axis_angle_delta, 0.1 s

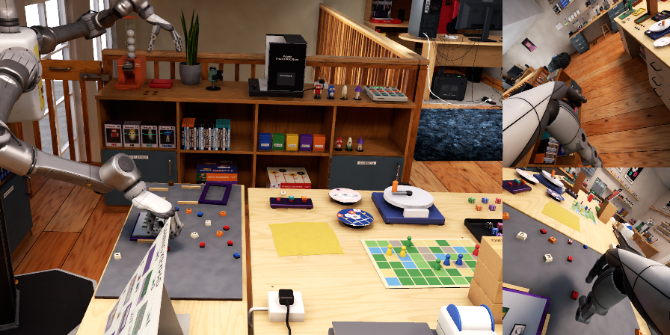R 414 -650 57, 6 -4 -100, 79 -60 7, 16, tips 16 28 122, 18 73 124, 7 47 80, -11 44 71. L 618 213 439, 0 0 -100, -100 0 0, 104, tips 9 10 133, 25 -112 135, 6 -113 135, -11 -113 131. Base. Camera 142 -1939 804, 35 86 -37, 93 -37 4

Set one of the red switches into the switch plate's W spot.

right position: -0.3 -1.2 -1.1; rotation: -0.22 0.24 -0.95 1.1; gripper: 1.6; thumb: 0.0 0.0 0.0; middle: 0.0 0.0 -0.1; ring: 0.0 0.0 -0.1
left position: 0.0 0.0 0.0
base: 0.0 0.0 0.0
